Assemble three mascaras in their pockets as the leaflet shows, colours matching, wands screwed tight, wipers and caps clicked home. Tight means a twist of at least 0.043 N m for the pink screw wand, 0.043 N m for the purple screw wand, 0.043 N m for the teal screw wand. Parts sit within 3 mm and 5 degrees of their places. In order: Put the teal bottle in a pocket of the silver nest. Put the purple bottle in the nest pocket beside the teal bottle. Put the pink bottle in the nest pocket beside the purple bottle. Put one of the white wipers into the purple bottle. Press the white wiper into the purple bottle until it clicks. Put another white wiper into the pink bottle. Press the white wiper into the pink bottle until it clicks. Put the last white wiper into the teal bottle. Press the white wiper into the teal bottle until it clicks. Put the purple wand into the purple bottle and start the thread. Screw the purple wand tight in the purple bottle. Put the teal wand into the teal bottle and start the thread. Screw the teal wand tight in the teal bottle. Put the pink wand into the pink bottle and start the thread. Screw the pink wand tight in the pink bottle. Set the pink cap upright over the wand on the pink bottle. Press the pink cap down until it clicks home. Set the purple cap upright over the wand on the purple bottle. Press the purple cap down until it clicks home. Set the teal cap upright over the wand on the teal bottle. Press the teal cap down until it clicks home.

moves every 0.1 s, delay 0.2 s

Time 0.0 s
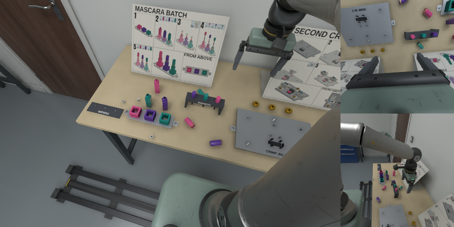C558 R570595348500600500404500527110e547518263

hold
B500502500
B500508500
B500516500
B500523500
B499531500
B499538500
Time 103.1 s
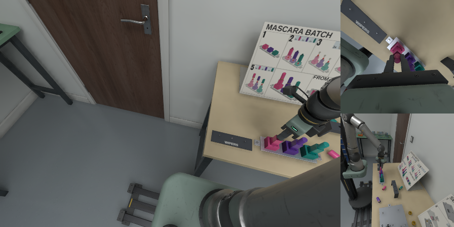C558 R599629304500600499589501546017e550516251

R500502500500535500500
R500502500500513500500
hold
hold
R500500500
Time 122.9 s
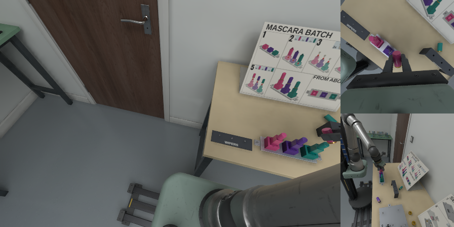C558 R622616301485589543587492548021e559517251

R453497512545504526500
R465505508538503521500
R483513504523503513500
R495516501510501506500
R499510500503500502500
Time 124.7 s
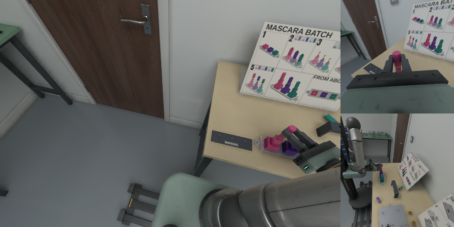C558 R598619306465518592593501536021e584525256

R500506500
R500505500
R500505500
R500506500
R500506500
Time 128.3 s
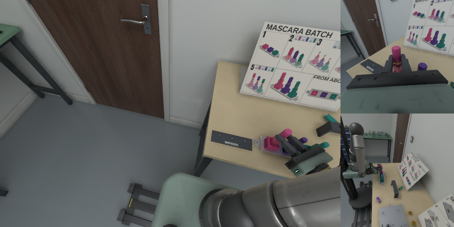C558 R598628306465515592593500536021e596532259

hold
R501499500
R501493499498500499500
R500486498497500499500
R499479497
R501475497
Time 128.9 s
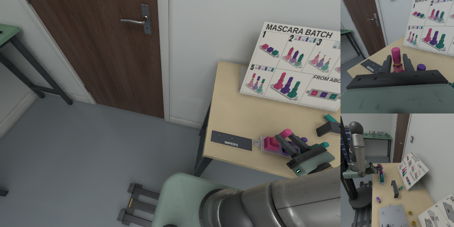C558 R598626306465517592593500536031e594531258

R501478498
R500486499
R500493500
hold
hold
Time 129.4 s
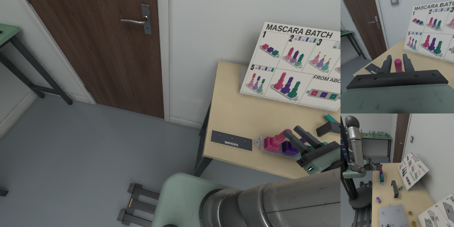C558 R598616305465518592593500536031e581523254

hold
R500501500500500500469
hold
hold
hold
hold
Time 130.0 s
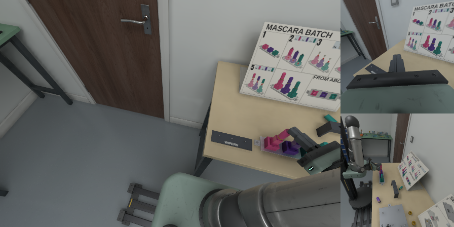C558 R598616305465518592593500536000e580523254

hold
R500501500
R500503500
R500505500
R500506500
R500506500
R501509500
R501511500
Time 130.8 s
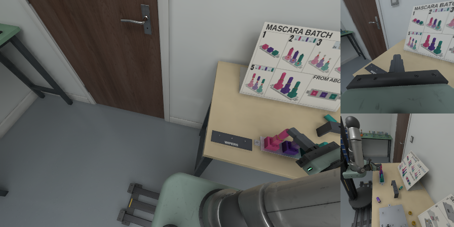C558 R598617305465517592593500536000e583524255

R500513500
R500500501500500500500
R501501501497500500500
hold
hold
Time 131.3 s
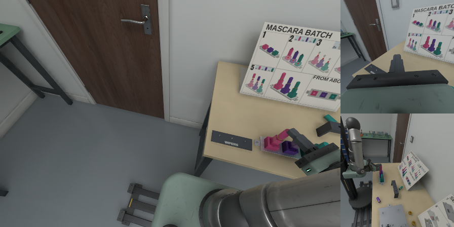C558 R598617305465514593593500536000e585525255

hold
R499501500499500499500
R500501500499500499537
R506494497498500499500
R515485494
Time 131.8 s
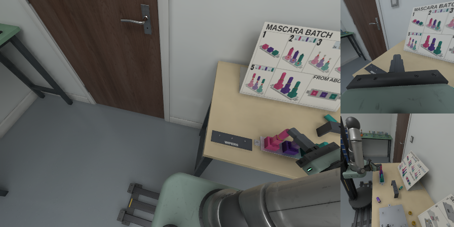C558 R598617305465516592593500536000e584525255

R531485487
R547495480
R556503476
R557508476
R556510477495499489500
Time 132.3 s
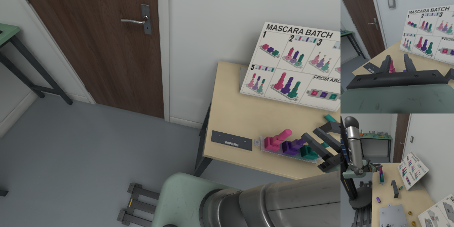C558 R615613298465518592593500536037e589527253

R554511478488496474500
R550509479482492462500
R550510479478487456500
R549509479475482455500
R550509479473478456500
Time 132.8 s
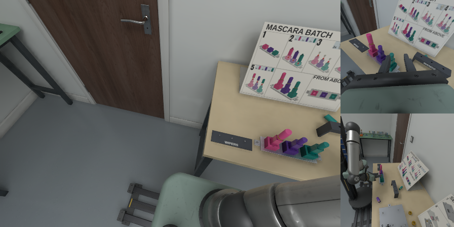C558 R642617287469544584586476544037e595531253

R549512480471474459500
R548515480468471463500
R544523482466469468500
R539530484465469473500
R526530490472476480500
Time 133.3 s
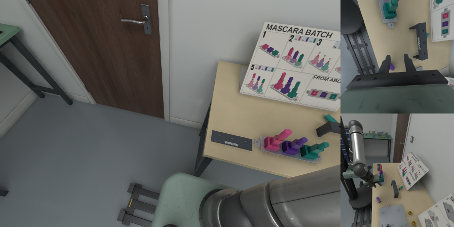C558 R668624275496592539527463589037e591529259

R511527496483485489500
R502518499492493495500
R500509501
hold
R500501500
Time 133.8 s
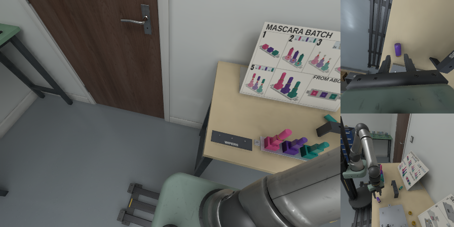C558 R680638270518598501485501599037e593532269

hold
hold
R499509500
R499519501501500501500
R500524501
R500522500
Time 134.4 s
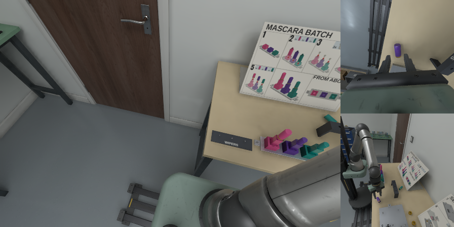C558 R680640270518598501485502599037e593533270

R499517500
R500511500
R500506500
hold
hold
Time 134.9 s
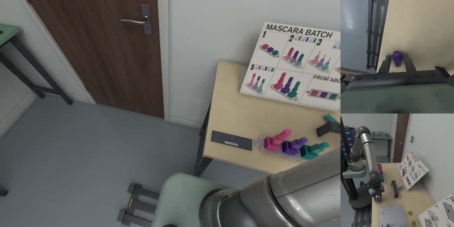C558 R680650270517598502485501599037e598537271

hold
R500499500500500500463
hold
hold
hold
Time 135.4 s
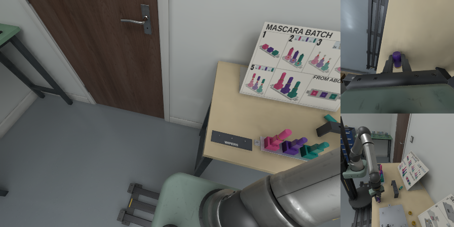C558 R680650270517598502485501599021e599537271

R499494501502501501500
R497482502504503502500
R488470506510509506500
R474462513520517513500
R462462518526522520500
R454466523527524524500
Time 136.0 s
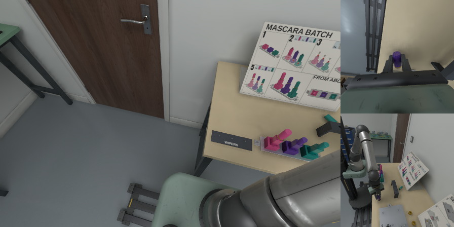C558 R677643272513599508492493599021e595534268

R449471526526523526500
R447474526525522529500
R447476525524520532500
R447476526522519534500
R446477526520516535500
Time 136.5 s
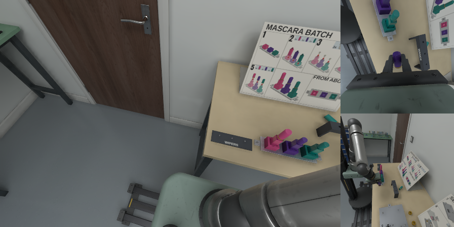C558 R653625284486583553545457579021e586526257

R446477525519513537500
R448482524518511537500
R451491523517508537500
R463502517513505529500
R482513508507502516500
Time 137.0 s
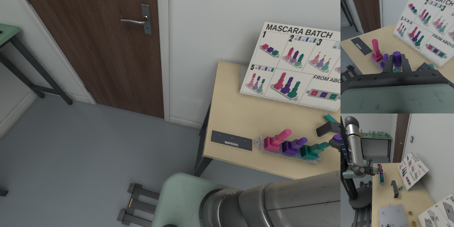C558 R624613297464540585586479546021e583524254

R494515502503500507500
R499509501
hold
hold
R500501500
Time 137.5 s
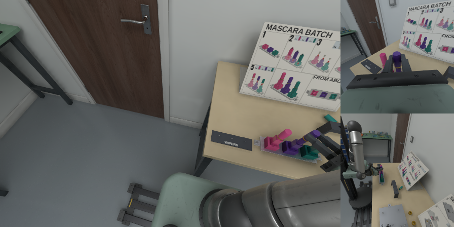C558 R614618302460517590591500541021e592529256

hold
hold
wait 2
R500502500499500499500
R501504500
R500505500
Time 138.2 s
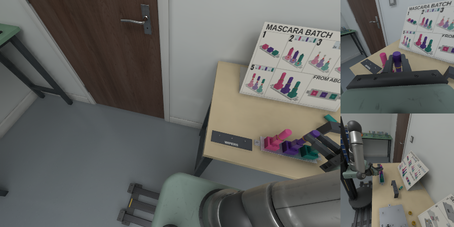C558 R614618302460517590591500541021e593529256

R500505500
R500505500
R500506500
R500506500
R500506500
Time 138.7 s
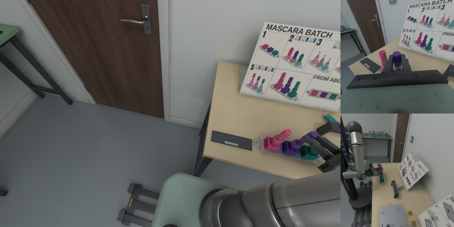C558 R614620302460518590591500541021e594530256

R500506500
R500505500
R500504500
hold
hold
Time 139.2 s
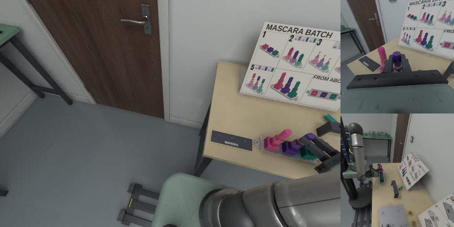C558 R614623302460518590591500541021e597532257

R500501500499500500510
hold
R500500500500500500500
hold
R500499500
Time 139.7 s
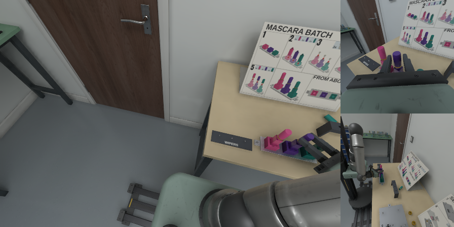C558 R614624302460519590591500541031e597532257

R501491498
R502481496
R501479496
R501484498
R500492499
R500497500
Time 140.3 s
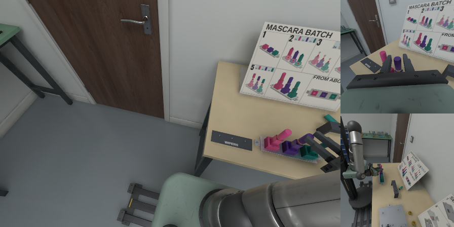C558 R614618301460519590591500541031e592529256

hold
hold
R500501500500500500469
hold
R500500500
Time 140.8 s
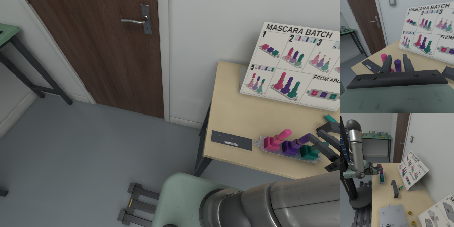C558 R614615301460518590591500541031e590528255

hold
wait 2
R500501500
R500503500
R500505500
R500506500
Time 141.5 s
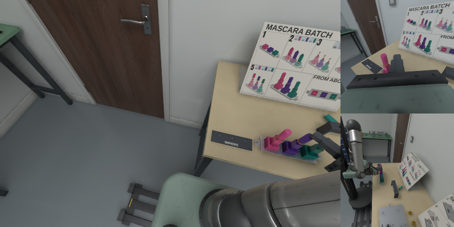C558 R614616301460518590591500541000e591528255

R500506500
R500508500
R500510500
R500512500
R501515501
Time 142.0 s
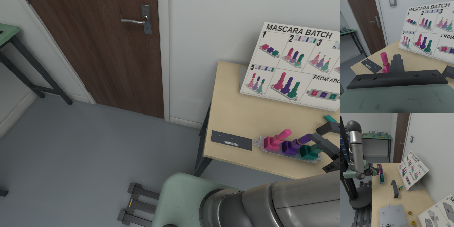C558 R614617301460517590591499541000e593529256

R501501501498500500500
hold
hold
hold
R500501500498500499500
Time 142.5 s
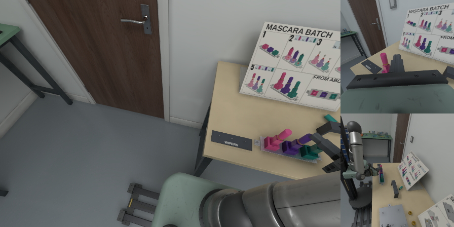C558 R614617301460515590591500541000e594530255

hold
R502499501494501498537
R507491504486500494500
R514488509476499490500
R527495516465500485500
